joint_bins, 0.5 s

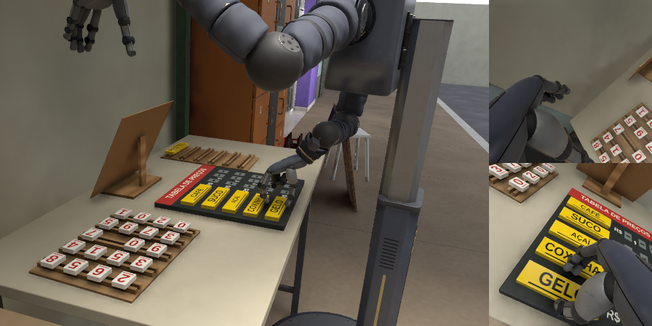R joints 7 -4 -92 96 -28 -84 87, 188 199 898, -3 22 -98, 99 17 0, 44, tips 15 17 124, 24 75 126, 6 77 125, -10 42 56, -22 42 51. L joints 2 73 37 99 76 -92 -1, 435 555 1291, 0 0 -100, -100 0 0, 96, tips 15 12 123, 21 -106 124, 4 -106 125, -13 -107 122, -28 -104 102. Torso joints 879. Base. Camera -164 1169 1344, 41 -86 -32, -89 -44 6

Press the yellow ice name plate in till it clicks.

132 127 127 111 114 144 137 112 128 128 128 128 128 128 128 127 128 128 127 133 128 126 133 128 128 127 127 128 129 127 255 128 128 128 128 128 128 128 128 128 128 128 128 128 128 128 128 128 128 128
